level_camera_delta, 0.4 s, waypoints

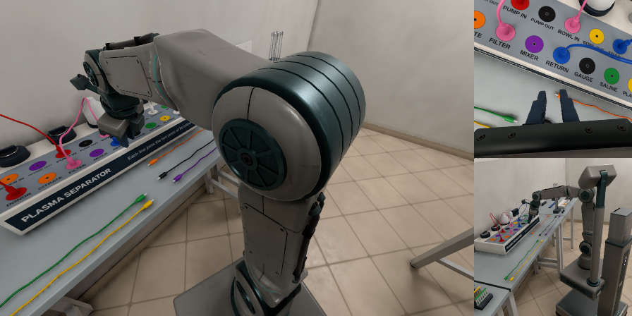R -310 314 410, -37 90 24, 20 -18 96, 21. Base. Camera 451, 0 69 73, 100 0 0

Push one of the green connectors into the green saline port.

R530510450511470453500 B500500500
